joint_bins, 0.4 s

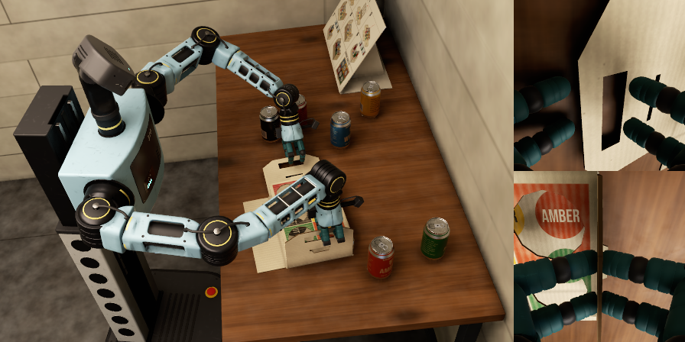R joints 81 9 -78 54 -106 94 -63, 583 -64 111, 1 -3 -100, 30 -95 3, 0, tips 19 -6 108, 19 7 107, -19 6 108, -19 -6 108. L joints 82 72 -107 96 -72 51 -61, 465 308 8, 11 -40 -91, 26 -87 42, 39, tips 19 28 112, 19 -27 111, -19 -27 111, -19 27 112. Torso joints 631. Base. Camera 616 -998 1353, -15 68 -72, 99 11 -9

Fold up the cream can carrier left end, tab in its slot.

128 128 128 128 128 128 128 0 128 128 128 128 128 128 128 128 128 128 128 128 131 126 132 132 130 131 134 88 128 128 128 128 128 128 128 128 128 128 128 128 128 128 128 128
